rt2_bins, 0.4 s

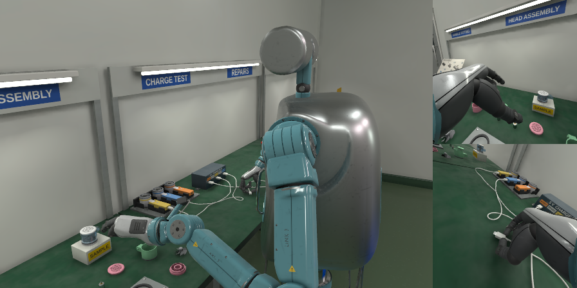R 324 -508 3, -12 31 -94, 94 35 0, 1, tips 18 34 106, 18 58 108, 7 44 64. L 469 277 207, 65 -44 -62, -74 -55 -39, 57, tips 15 3 125, 15 -96 125, 7 -44 74. Base. Camera -34 907 656, 34 -90 -26, -94 -34 -2

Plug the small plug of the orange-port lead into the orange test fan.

0 144 139 146 128 128 97 255 128 125 130 128 131 130 128 129 127 128 128 128 128 128 128 103 128 128 128 128 128 128 128 128 128 128 128 128
